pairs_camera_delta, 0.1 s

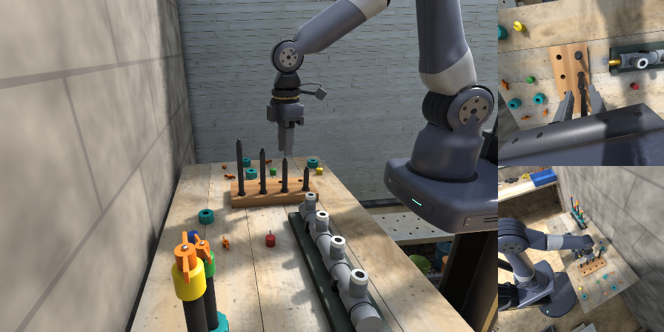R 95 -46 725, 4 92 39, 26 37 -89, 30. Base. Camera 401, -4 -92 -39

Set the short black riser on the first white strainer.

position x=+0 y=+8 z=+3 rotation rx=+0.0 ry=+0.0 rz=+0.1
